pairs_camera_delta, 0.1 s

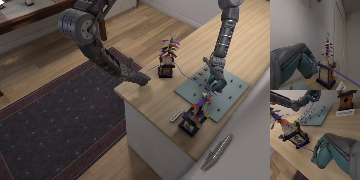R 61 -88 1053, 21 -24 95, 83 56 -4, 0, tips 18 39 106, 20 49 107, 7 45 63, -10 43 56. L 373 11 861, -60 80 -6, -30 -16 94, 0, tips 17 -39 106, 20 -48 107, 7 -45 63, -10 -43 56. Base. Camera 1612, 1 -62 -79

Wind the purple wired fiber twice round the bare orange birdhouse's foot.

R: position x=+0 y=+0 z=+0 grip=+11 thumb thumb_x=-2 thumb_y=-13 thumb_z=+1 index index_x=-3 index_y=+19 index_z=+1 middle middle_x=-1 middle_y=-1 middle_z=+7 ring ring_x=+0 ring_y=-2 ring_z=+6 | L: position x=+0 y=+0 z=+0 thumb thumb_x=+1 thumb_y=-9 thumb_z=-4 index index_x=+2 index_y=+7 index_z=-5 middle middle_x=+0 middle_y=+0 middle_z=+0 ring ring_x=+0 ring_y=+0 ring_z=+0 | base forward=+0 left=+0 turn_left=+0.0
